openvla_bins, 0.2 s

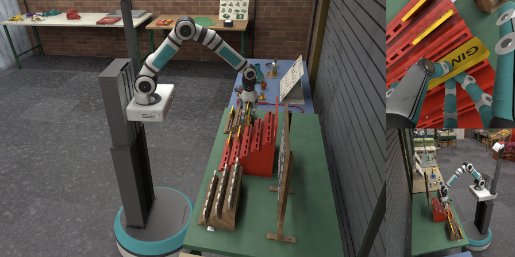R 322 -89 1804, 10 84 53, 97 4 -24, 5, tips 0 -11 146, 94 -30 144, 6 8 147, -6 8 146, -89 -29 145. Base. Camera 1144, -5 -84 -54

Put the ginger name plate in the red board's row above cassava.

129 147 131 128 128 128 0 128 128 128 128 128 128 128 128 128 128 128 128 128 128 128 128 128 128
